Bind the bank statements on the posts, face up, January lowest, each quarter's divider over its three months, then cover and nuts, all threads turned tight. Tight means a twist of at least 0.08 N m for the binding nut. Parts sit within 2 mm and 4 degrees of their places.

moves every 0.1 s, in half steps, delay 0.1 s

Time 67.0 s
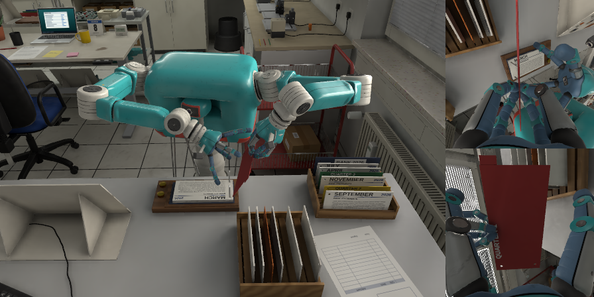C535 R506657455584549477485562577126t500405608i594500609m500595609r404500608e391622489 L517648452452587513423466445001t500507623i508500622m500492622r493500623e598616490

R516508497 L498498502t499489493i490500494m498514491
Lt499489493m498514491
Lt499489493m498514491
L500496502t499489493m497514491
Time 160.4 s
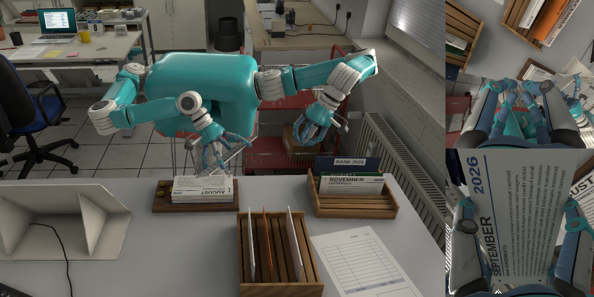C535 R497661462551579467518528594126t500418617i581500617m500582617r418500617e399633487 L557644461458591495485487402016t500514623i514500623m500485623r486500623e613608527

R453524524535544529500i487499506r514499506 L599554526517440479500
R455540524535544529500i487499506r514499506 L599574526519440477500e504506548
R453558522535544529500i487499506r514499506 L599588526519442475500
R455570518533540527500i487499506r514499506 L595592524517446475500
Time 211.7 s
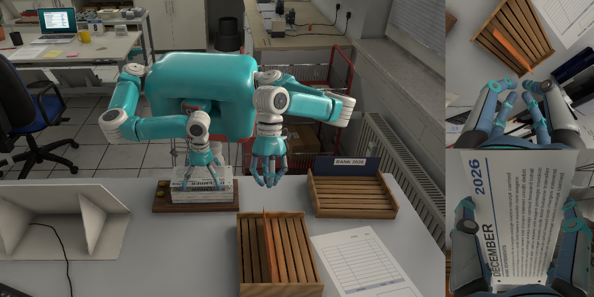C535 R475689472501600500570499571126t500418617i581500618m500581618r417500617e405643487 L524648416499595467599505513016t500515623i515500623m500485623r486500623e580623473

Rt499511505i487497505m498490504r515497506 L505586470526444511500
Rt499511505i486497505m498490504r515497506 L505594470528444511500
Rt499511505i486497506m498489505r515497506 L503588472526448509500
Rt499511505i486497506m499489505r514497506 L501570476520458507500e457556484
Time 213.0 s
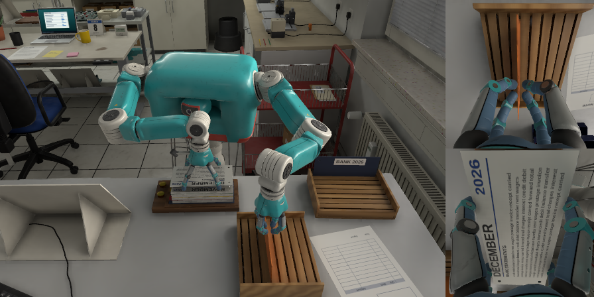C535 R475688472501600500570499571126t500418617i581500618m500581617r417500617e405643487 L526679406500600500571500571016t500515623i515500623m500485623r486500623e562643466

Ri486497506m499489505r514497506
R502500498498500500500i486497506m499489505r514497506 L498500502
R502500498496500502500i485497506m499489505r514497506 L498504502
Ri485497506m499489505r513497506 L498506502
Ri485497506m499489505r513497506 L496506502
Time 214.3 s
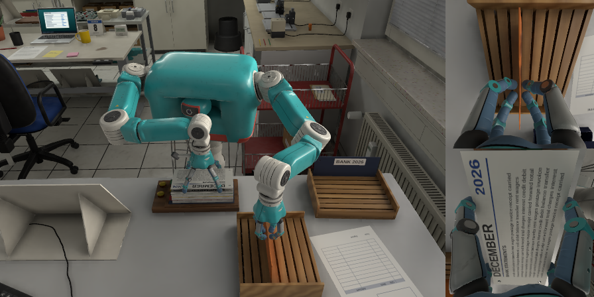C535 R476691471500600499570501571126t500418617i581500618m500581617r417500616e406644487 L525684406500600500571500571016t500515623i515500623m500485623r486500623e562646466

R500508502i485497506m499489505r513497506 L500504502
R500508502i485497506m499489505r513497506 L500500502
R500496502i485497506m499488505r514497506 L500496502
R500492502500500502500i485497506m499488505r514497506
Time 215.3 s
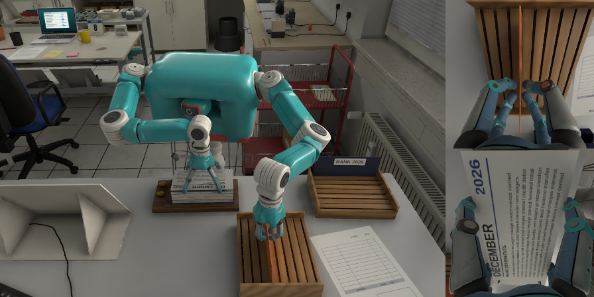C535 R476692471500600499570501571126t500418618i581500618m500581617r417500616e406645487 L525685406500600500571500571016t500515623i515500623m500485623r486500623e562647466

R500504502i485497506m499489505r513497506
R500504502i485497507m499489506r513497506
Ri485497507m499489506r513497506
Ri485497507m499488505r513497506
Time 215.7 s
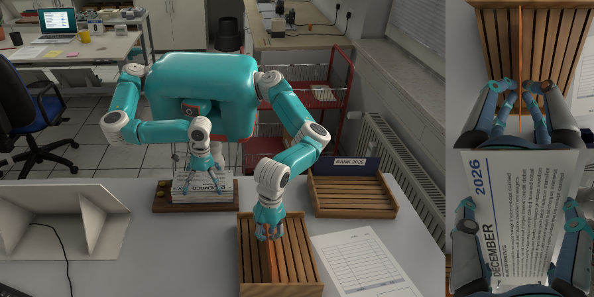C535 R476694471500600499570501571126t500418618i581500618m500582618r417500616e406645487 L525685406500600500571500571016t500515623i515500623m500485623r486500623e562647466

R500498500i485497506m499488505r513497506
Ri485497506m499489505r513497506
Ri485497506m499489505r513497506
Ri485497506m499489505r513497506
R500496502t500505503i492498504m499494503r506499504 Lt500496500i496500500m500505500r504500500
R500492502t500499500i500500501m500499500r500500501
R500490502t500499499i502500499m500501499r499500499 Lt500496500i496500500m500505500r504500500
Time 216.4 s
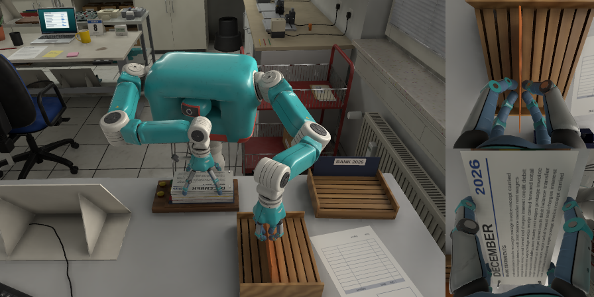C535 R476694471500600499570501571126t500418617i581500618m500581618r417500616e406646487 L525685406500600500571500571015t500514623i514500623m500486623r486500623e562647466

R500492502t500498498i502500498m500503498r498500498 Lt500496500i495500500m500506499r505500500
R500488502t500497497i503500497m500504497r497500497 Lt500496500i495500500m500506499r505500500
R500478502t500492494i509500494m500509494r491500494 Li495500500m500502500r503500500
R500460502t500490492i512500492m500511493r490500494 L500494502t500499499i497500498m500503498r503500498
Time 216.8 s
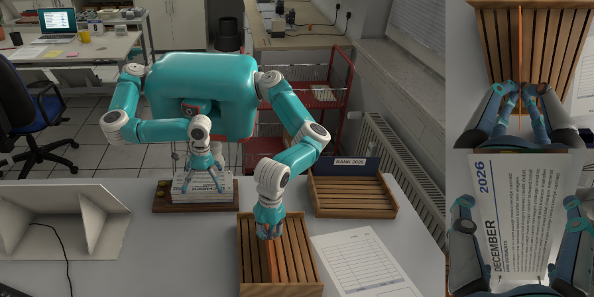C535 R476692471500600499570501571126t500414614i585500615m500585615r413500614e406645487 L525685406500600500571500571005t500509623i509500624m500491624r491500624e562647466

R500440502t500493494i509500494r494500496 L500490500t500495497i492500495m500509495r509500495
R502422502496496498500i504500497r498500498e496440496 L500472502t500491494i487500491m500515491r514500491
R504408502494492496500e494426498 L500450502t500490494i486500491m500516490r515500490
R504402500492490492500 L500424502m500515491r515500491
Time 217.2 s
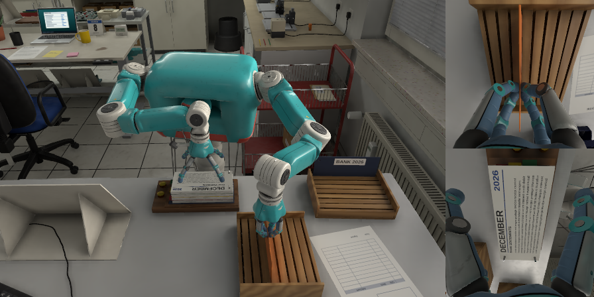C535 R476678471501600497569502573126t500406608i595500609m500595609r406500609e406636487 L525681406500600500571500571002t500508622i508500622m500493623r492500623e562645466

R506408498490484490500 L500404504r514500492
R506424498488482490500 L500394504500502500500e492432494
R508442498486480489500 L498394504e490416496
R508464496483480487500 L500410508500508500500e494428502
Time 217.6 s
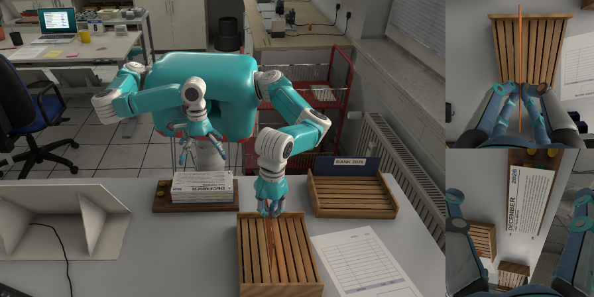C535 R477660470509599489560504580126t500405607i595500609m500595609r407500610e404625487 L525661406500600500571500570002t500508622i507500622m500493623r492500623e560634464

R508480496484480489500 L498434512500520502500e502448506
R510490496486480489500 L499460518500536506500e514462509
R508492496486480489500 L497480524500550508500e529470515
R506494496486480489500 L495492528500558508500e535474519
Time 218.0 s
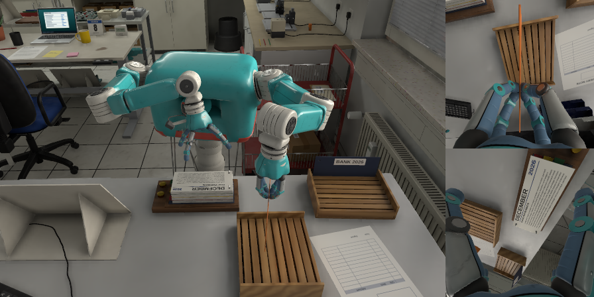C535 R479656469520596479547509588126t500405607i595500609m500595609r407500610e400623487 L524649409497600500584502554002t500508622i507500622m500493623r492500623e561621466

R508490496485480487500 L495494530498560510500e535474517
R508490496485480487500 L495496532498562512500e535490517
R508492496486480489500 L495500532498564512500
R508492494486480489500 L495500530496564510500
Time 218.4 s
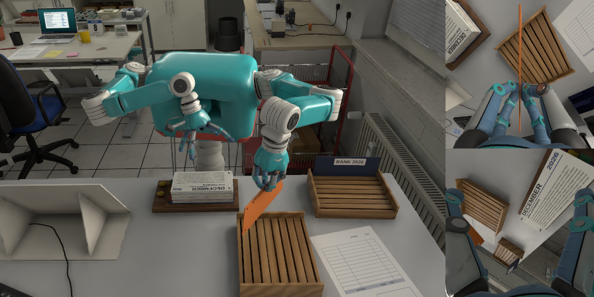C535 R481654467533590473534516593126t500405607i595500609m500595609r407500610e396626487 L523649415490599503599510510002t500508622i507500622m500493623r492500623e569616469

R508492496484480489500 L495498532494562510500
R508492498484480489500 L495496532492562512500
R508492496485480487500 L497496532492562512500
R508492494485480487500 L497498530490562512500
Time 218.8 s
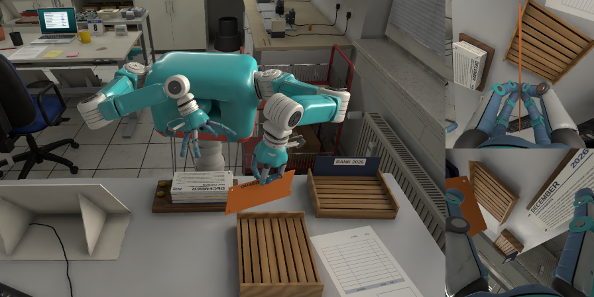C535 R483653466545584468521525595126t500405607i595500609m500595609r407500610e392629488 L522649422483598505591518463002t500508622i507500622m500493623r492500623e575619472

R506492496486480489500 L495498530490562512500
R508492496486480489500 L495496532488562512500
R508492496486480489500 L495496532489562514500
R508492496486480489500 L495498532487562515500
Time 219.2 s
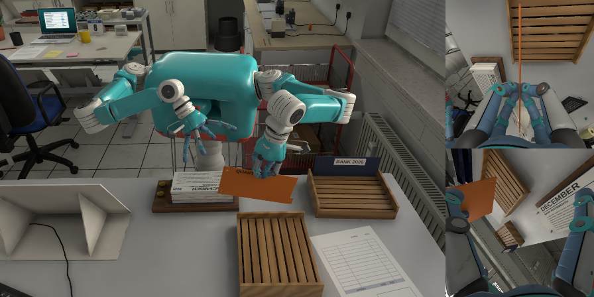C535 R485651464557575467509534594126t500405607i595500609m500595609r407500610e388634488 L521649429476597507562521424002t500508622i507500622m500493623r492500623e580621474

R508492494486480489500 L495498530484562513500
R508492494483480487500 L495496530484560513500
R508492496485480487500 L495496532483560515500
R508492496486480489500 L495498532483560515500
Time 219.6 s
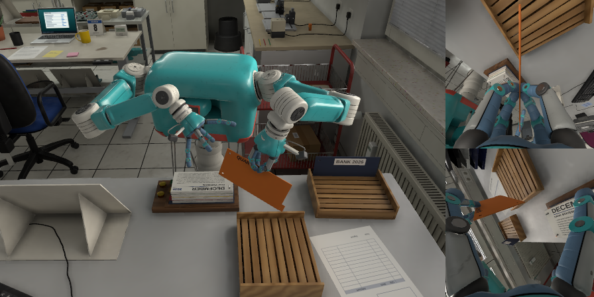C535 R487650462569565468499545589126t500405607i595500609m500595609r407500610e384639489 L519649435469595509519515403002t500508622i507500622m500493623r492500623e584624476

R508492494486480489500 L497498532481560515500
R506494494485480487500 L495498532481560517500
R508492496485480487500 L495498530479558517500
R512496496486482491500 L495498530477558515500
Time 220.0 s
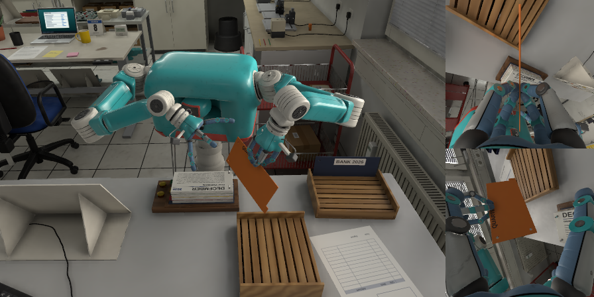C535 R489649461579556473490555583126t500405607i595500609m500595609r407500610e382644490 L518649442462592511473500404002t500508622i507500622m500493623r492500623e589627479

R520502493490486492500 L495498532477558515500
R534512491494490494500 L495498532477558517500
R552524488496496496500 L495498530477556517500
R563532485 L497498526478548513500
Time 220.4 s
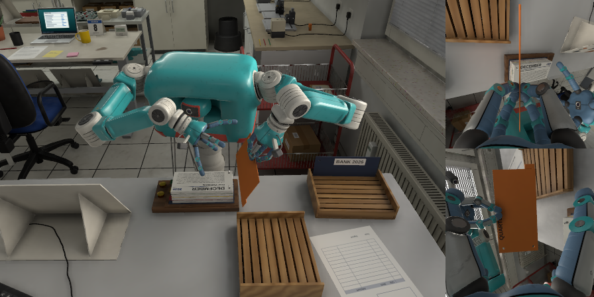C535 R495650458584549477485561578126t500405607i595500609m500595609r407500610e384648490 L517649449456589512436478427002t500508622i507500622m500493623r492500623e592631482

R565534485 L497496522482536511500
R554528488 L499496516488524508500
R536518493 L500498508494512504500i488500493m499515491
R520510497500500500500 L498498504498504502500
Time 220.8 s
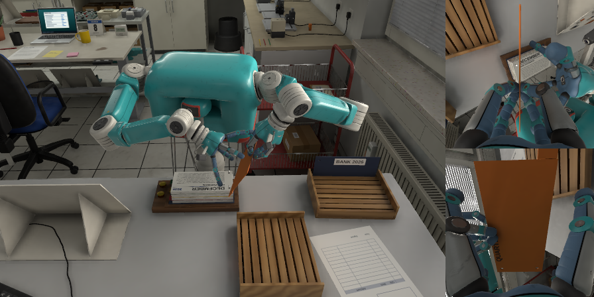C535 R507658455584549476486562577126t500405607i595500609m500595609r407500610e396651489 L517649453452587513422465447002t500508622i507500622m500493623r492500623e595633484

hold
hold
hold
R514506497498498500500t500509508i492500505m500492505r509500506
R526512493496496500500t500513511i488500508m500488508r512500509
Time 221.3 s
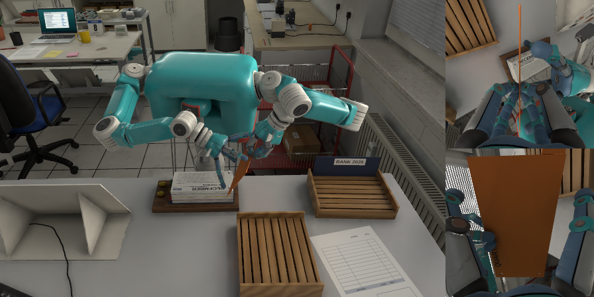C535 R509659455584549477485562577126t500405607i595500609m500595609r407500610e399652489 L516649453452587514422465448002t500508622i507500622m500493623r492500623e595634484

R520508497i489500507m500489507r512500508
Rt500513508i490500506m500490506r512500507
R500500502t500502501i495500503m500493505r503500502
Rt500505502i494500503m500495503r508500504 L500496502498500500500
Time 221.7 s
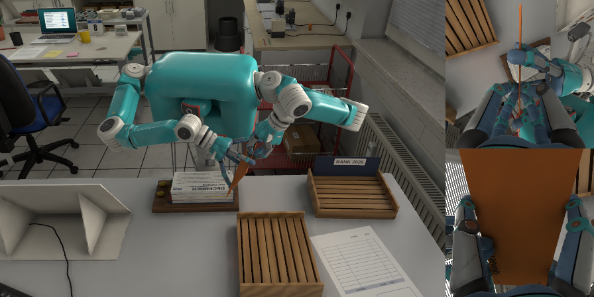C535 R513660454584549477484563576126t500417617i585500616m500585616r416500616e402652489 L516649453452587514422465448002t500508622i508500622m500493623r492500623e595634484

Rt500508503i489500505m500489505r514500506
Rt500512506i485500507m500486506r520500508
Rt500511505 L500494502
Ri487500506r517500507
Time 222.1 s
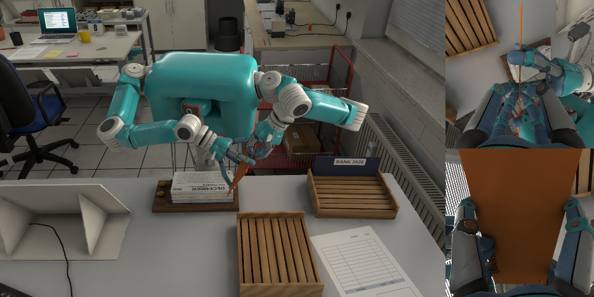C535 R513660454585548477484563576126t500418618i582500617m500582617r418500617e402652489 L516649453452587513422465448002t500508622i508500622m500493623r493500623e595634484

R500500502
hold
Lt500494497i491500495m499512493r510500494
L502492502t500498499i497500498m500504498r504500498
L502490502t500501500i501500500m500499500r499500500
L504488502t500502500i502500500m500498500r498500500
L506488500t500503500i503500500m500497500r497500500
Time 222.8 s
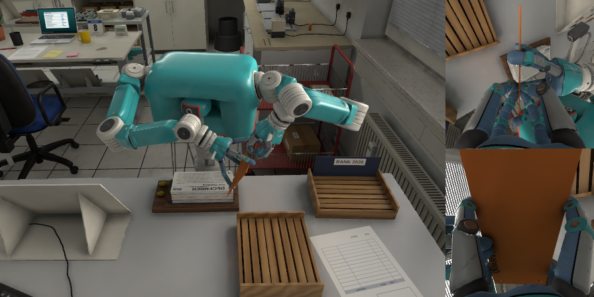C535 R513660454585548477484563576126t500419618i582500617m500582617r418500617e402652489 L517649453452587513422465448005t500509623i510500623m500490624r491500623e595634484

L510482500t500504500i503500499m500497499r496500500
L516476501502498500500t500503500
R496496504504504502500 L532478509504488500500m500498499r497500500
R488496508508512506500 L551484518506478498500t500501500i502500500m500498500r497500500
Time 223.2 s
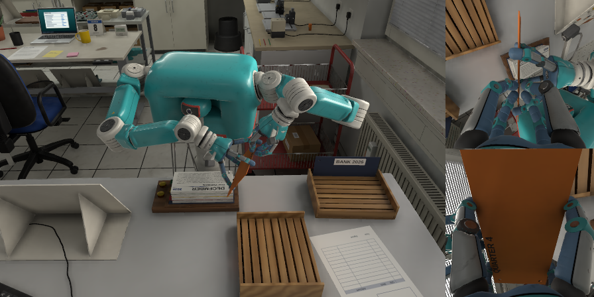C535 R512661454584549477484563576126t500419618i582500617m500582617r419500618e402652489 L519645452452587513423465448012t500513623i512500622m500488623r488500623e595632485

R479494515515522513500 L575492531510464498500t500502500m500498500
R469494517521530519500 L592496538514452497500i502500501
R467492519523532519500 L590496540514452495500t500501501
R467494519523532519500 L580496537514456495500
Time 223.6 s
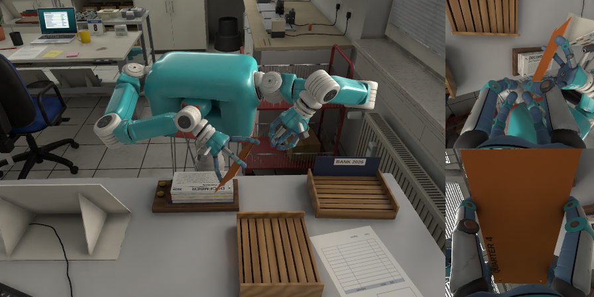C535 R507661456574561470493551586126t500419618i582500617m500582617r419500618e400649488 L537644458451587505442472423016t500515622i515500623m500485623r485500623e608626501

R467496517525532519500 L575498533512458494500
R467496517525532519500 L579498535512458492500e481372629
R463494520525534519500 L586494539514454491500e465392616
R461496520527538523500 L594496540514450489500e460420602
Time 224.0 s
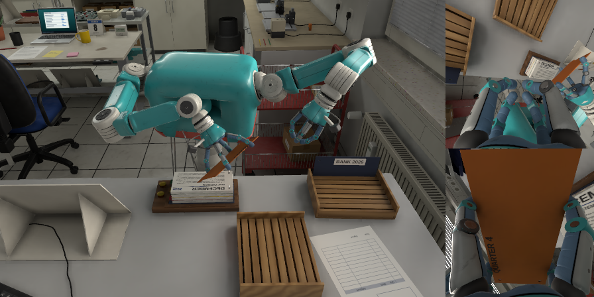C535 R499661460556576467509533594126t500419618i582500617m500582617r419500618e401642487 L554644465455589498470482406016t500515623i515500623m500485623r485500623e611602529

R459500522531542525500 L606504544515446485500e458436590
R455508524535544527500 L612516548517442483500e469464575
R453524524535546527500 L614536547517440479500e484490559
R455544524535546529500 L614560545519440477500e496504544
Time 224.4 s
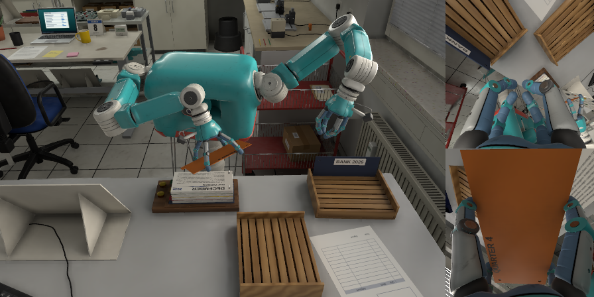C535 R489663465531591474536514592126t500419618i582500617m500582617r419500618e404636487 L578646474467594492510495401016t500515623i515500623m500485623r485500623e603589549

R455560522535546529500 L614582545519442475500e493496524
R457570520531542525500 L610590544517446475500e488486502
R463572516525534521500e496514500 L602586542515450475500e489484486
R473566513519524515500e494504500 L585572535513458477500e495490476
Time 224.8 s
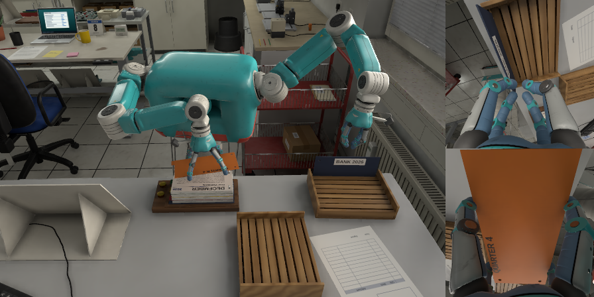C535 R479678470507599492563502578126t500419618i582500617m500582617r419500618e406639487 L603665484488599495551502414016t500515623i515500623m500485623r485500623e601588555

R484550507512514508500e496510500 L561552524509470482500e499494476
R494536504506508504500 L535530515506482488500e501498484
R498518502 L514512507
R500504502
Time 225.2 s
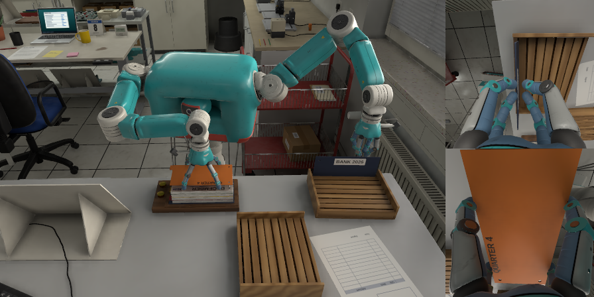C535 R475688472501600500571500571126t500419618i582500617m500582617r419500618e405641487 L615675488500600500567500426016t500515623i515500623m500485623r485500623e600586551

R500500500
hold
hold
hold
Rt500511505m500489505r517500507 L500498502
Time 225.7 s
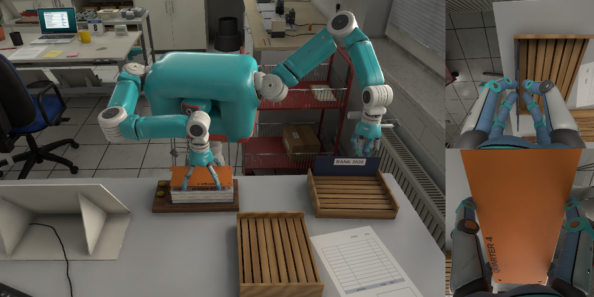C535 R475689472501600500570500571126t500419618i582500617m500582617r419500618e405641487 L616675489500600500567500426016t500515623i515500623m500485623r485500623e601586551

R500498500498500498500 L500500502
R500500500 L500502504
R500500500496498500500 L500504506
R502500500496498500500 L502506506
L502508504
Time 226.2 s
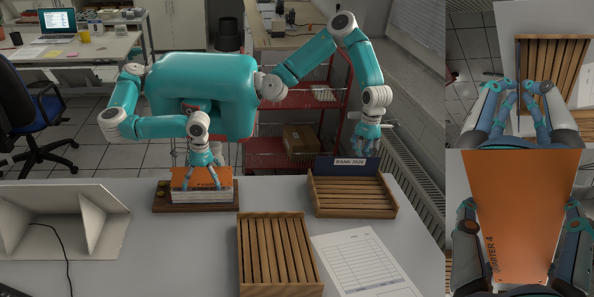C535 R475689471501600498570501571126t500419618i583500617m500583617r419500618e405642487 L616676489500600500567500426016t500515623i515500623m500485623r485500623e601586551

L500510504
R500498500 L500510504
R500502500 L500510502
R500504500 L500508500
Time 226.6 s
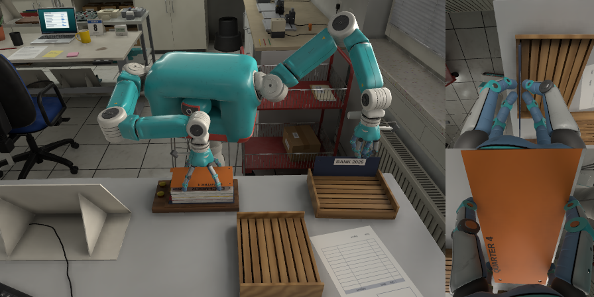C535 R476689471501600497570501572126t500419618i583500617m500583617r419500618e405642487 L616679490500600500567500426016t500515623i515500623m500485623r485500623e601587550

R500504502 L500508500
R500504502 L500510502
R500504502 L500510502
R500504500 L500506500
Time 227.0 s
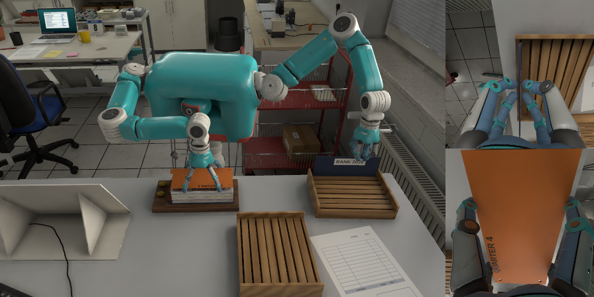C535 R476691471501600497570501572126t500419618i583500617m500583617r419500618e405642487 L616681490500600500567500426016t500515623i515500623m500485623r485500623e602587549

R500506500 L500504502
R500506502 L500502502
R500506502
hold
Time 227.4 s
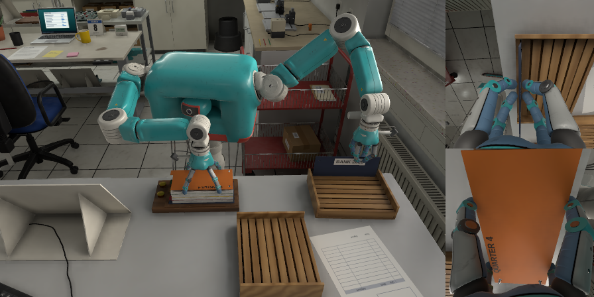C535 R476692471501600497570501572126t500419618i583500617m500583617r419500618e404643487 L616683490500600500567500426016t500515623i515500623m500485623r485500623e602588548

hold
hold
R500496502t500505502i494500503m500494503r508500504 Lt500494500i495500500m500504500r504500500
R500492502t500501500i500500501m500500501r500500501
R500492500t500498499i501500499m500501499r499500499 Lt500494500i495500500m500504500r504500500
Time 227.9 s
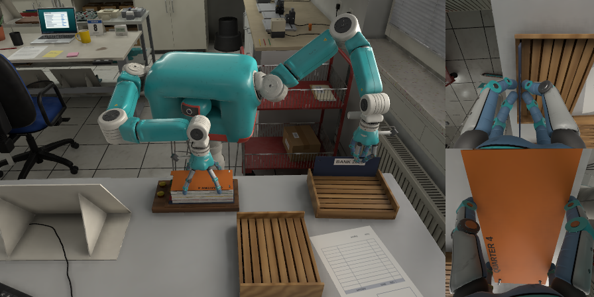C535 R476693471501600497570501572126t500419618i583500616m500583617r418500618e405644487 L616683490500600500567500426012t500512624i513500623m500487623r487500623e602588548

R500490500t500497498i502500498m500502498r498500498 L502500502t500494499i494500499m500505500r505500500
R500482502t500497497i503500497m500503497r497500497 Lt500499499m500505500r505500500
R500472502t500492493i508500494m500508494r492500494 L500498502i499500500m500501500r505500500
R500452500t500488490i512500491m500513491r487500491 L500492502t500493496i492500496m500507496r507500496
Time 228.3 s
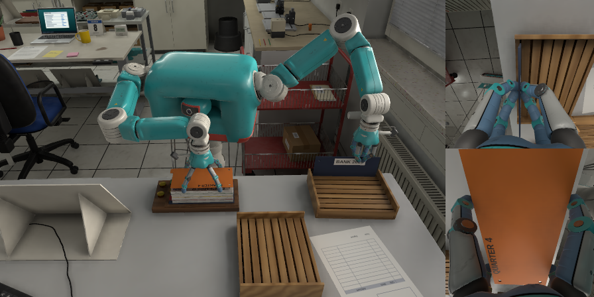C535 R476690471501600497570501572126t500415615i587500614m500587614r415500615e405642487 L616683490500600499567500426006t500509624i510500624m500490624r490500624e602588548

R502430500498496498500t500491494i507500496m500508495r491500494 L500484500t500484491i480500487m500519487r518500487
R506414500492488496500i505500497m500503498 L500462502t500477485i470500477m500529478r528500477
R510404500486478497500 L500438502t500477484i469500475m500530476r529500476
R514404497480468495500 L500412502
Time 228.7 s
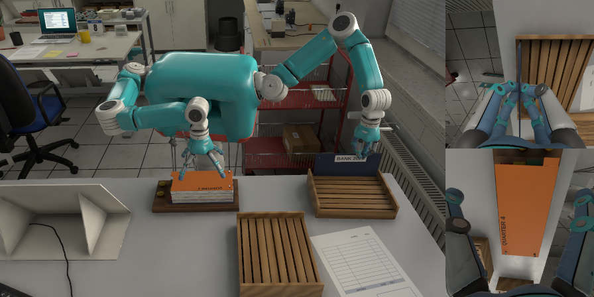C535 R477675471503600493565503576126t500405608i595500609m500596608r405500609e405635487 L616677490500600500567500426001t500507623i508500622m500492622r493500622e601587550

R518412493474460493500 L498398502m500528477e479486535
R520430493472456493500 L496396500e496506538
R520450493470454493500 L492406498500504502500e513524533
R522472491470452491500 L476430489502512504500e527536515
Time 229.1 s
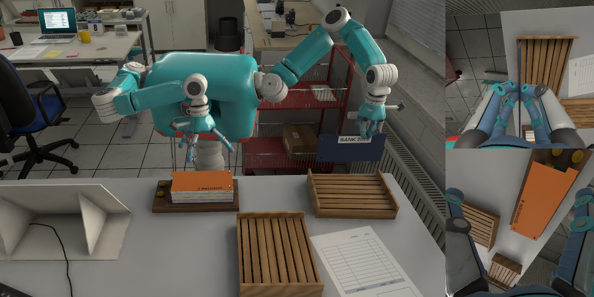C535 R481658469513596476540517590126t500405608i595500608m500595609r405500609e405623487 L615656489500600499567499426001t500507623i508500622m500492622r493500622e598585557

R520488491470452491500 L453454478502524508500e536542495
R520496489470452491500 L426476463502538512500e539542472
R520496489470454493500 L408490454501548514500e536534453
R520498491470454493500 L396498448499554516500e531530437
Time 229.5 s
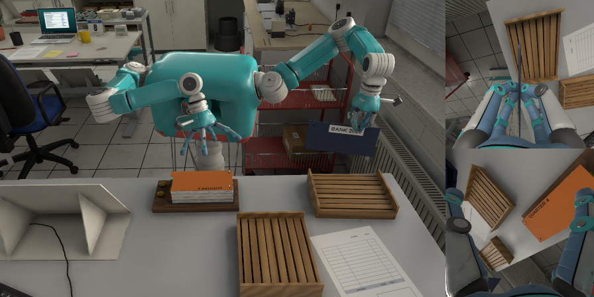C535 R486655466530587462507538592126t500405608i595500608m500595609r405500609e400624487 L603648483494600501548504412001t500507623i508500622m500492622r493500622e604593557

R520496491470452491500 L392498446499556516500e529532423
R520496489470452491500 L390498444497556518500e527538413
R520496489470452491500 L390498444495556520500e522544403
R520496491470452491500 L392498446493554520500
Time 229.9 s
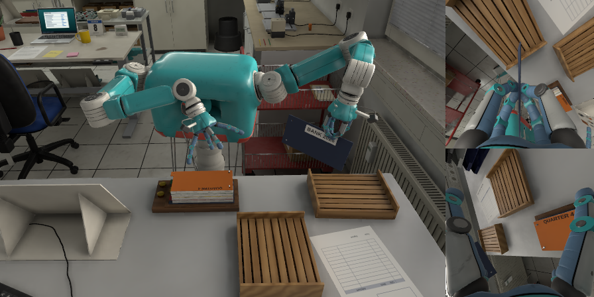C535 R490654463549575456478559578126t500405608i595500608m500595609r405500609e394628487 L578648472482598505507506400001t500507623i508500622m500492622r493500622e611600540

R520496489470452491500 L390498444489554520500
R520496489470452491500 L390498444489554520500
R522496489470452491500 L390498446487554521500
R520496489470454493500 L392498446485554521500
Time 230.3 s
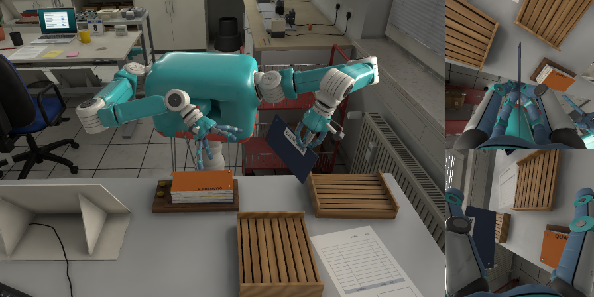C535 R495653461569562462459576550126t500405608i595500608m500595609r405500609e389634488 L553648460470595508465497406001t500507623i508500622m500492622r493500622e611612516

R520496489472456493500 L392496446485552521500e456542398
R518496491476462493500 L392496446483552523500
R516498493482470495500 L394498448481550523500
R524506495488482496500 L408498456483542519500
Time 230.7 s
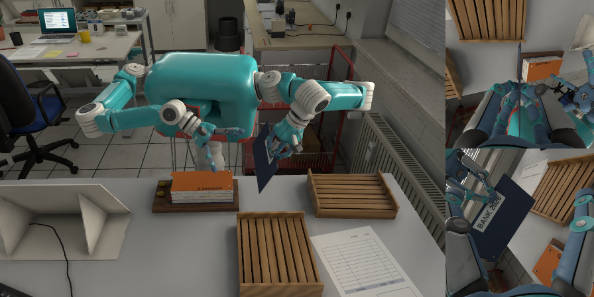C535 R500653459581552474452586520126t500405608i595500608m500595609r405500609e387638489 L529648448459590512433479429001t500507623i508500622m500492622r493500622e601622492

R532514495494492498500 L427498465485532515500
R530514495498496500500 L455498480490520510500
R522510495 L478496491494510506500
R512504500
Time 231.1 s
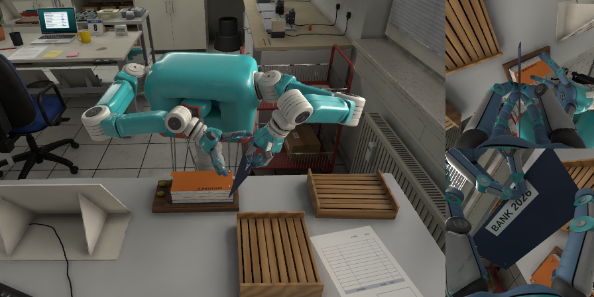C535 R505656457584550477452587513126t500405608i595500608m500595609r405500609e392640488 L515648442453587513423467446001t500507623i508500622m500492622r493500622e590627480

L498496502
L500498502
Lt500479485i470501475m501528477r528501476
hold
Li470501475m501528477r528501476
Rt500501501m500499501 Li470501475m501528477r528501476
Rt500506505m500494505 Li470501475m501528477r528501476
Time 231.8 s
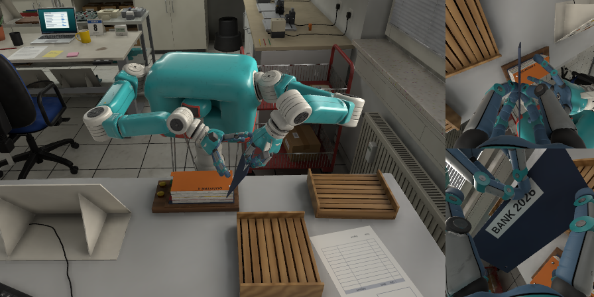C535 R506656457584550477452587513126t500405608i595500608m500595609r405500609e393641488 L514648441452587513422465448001t500507623i508500622m500492622r493500622e589627480

Rt500514511i501500500m500486510r499500500 Li470501475m501528477r528501476
Rt500519513i500500501m500481512 Li470501475m501528477r528501476
Rt500516510i500500501m500483510r499500500 Li470501475m501528477r528501476
Li470501475m501528477r528501476
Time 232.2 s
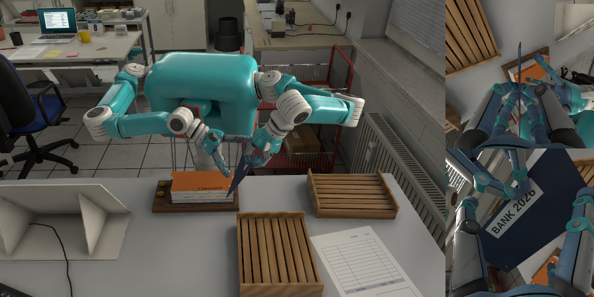C535 R506656457584550477452587513126t500421620i597500608m500581619r404500608e393641488 L514648441452587513422465448001t500507623i508500622m500492622r493500622e589627480

Li470502475m501528477r528502476
Ri501500499 Li470502475m501528477r528502476
Li470502475m501528477r528502476
R510502502498500500500t500509500i501500499m500491500 Li470502475m501528477r528502476
R526510499496496502500t500512500m500487500 Li470502475m501528477r528502476
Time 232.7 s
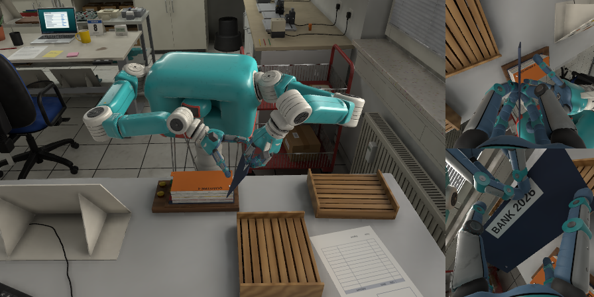C535 R506656457584550477452587513126t500427623i595500609m500573623r403500608e393641488 L514648441452587513422465448001t500507623i508500622m500492622r493500622e589627480

R528512499496496502500t500512500m500488500 Li470502475m501528477r528502476
R514506501498498502500t500505500m500499500 Li470502475m501528477r528502476
Rt500501501i501500499m500494502r501500501 Li470502475m501528477r528502476
R500498502t500506502i498500502m500485503r504500503 Li470502475m501528477r528502476
